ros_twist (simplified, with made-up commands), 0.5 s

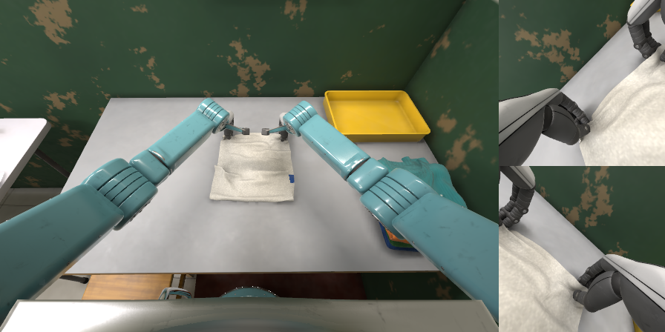R 637 -117 13, 1 0 -100, 100 -5 1, 0, tips 16 44 122, 21 57 124, 5 55 124. L 646 72 14, 1 -1 -100, -100 5 -1, 0, tips 15 -45 122, 20 -57 125, 4 -55 124. Base. Head 0 56. Camera 129 0 594, 56 0 -83, 0 -100 0

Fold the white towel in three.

right_twist: {linear: {x: -0.002, y: 0.000, z: 0.013}, angular: {x: 0.00, y: 0.00, z: 0.00}}
right_gripper: {position: 0.000}
right_thumb: {thumb_x: 0.000, thumb_y: 0.000, thumb_z: 0.000}
right_index: {index_x: 0.000, index_y: 0.000, index_z: 0.000}
right_middle: {middle_x: 0.000, middle_y: 0.000, middle_z: 0.000}
left_twist: {linear: {x: -0.001, y: 0.000, z: 0.013}, angular: {x: 0.00, y: 0.00, z: 0.00}}
left_gripper: {position: 0.000}
left_thumb: {thumb_x: 0.000, thumb_y: 0.000, thumb_z: 0.000}
left_index: {index_x: 0.000, index_y: 0.000, index_z: 0.000}
left_middle: {middle_x: 0.000, middle_y: 0.000, middle_z: 0.000}
cmd_vel: {linear: {x: 0.000, y: 0.000}, angular: {z: 0.000}}
head: {pan: 0.00, tilt: 0.00}
